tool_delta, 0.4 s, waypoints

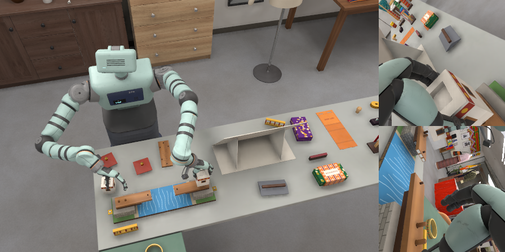R -330 1305 699, 19 86 -47, 94 -30 -17, 81, tips 13 -8 104, 18 87 105, 3 87 106. L 64 1273 748, -1 100 0, -97 -1 -24, 50, tips 12 -8 104, 18 -71 106, 4 -71 105. Base. Camera 1445, 0 78 63, 100 0 0

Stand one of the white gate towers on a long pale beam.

R506492510497499494499t500500500i500500500m500500500 L500499500500500499485t501477496i500515498m500510498 B500499500
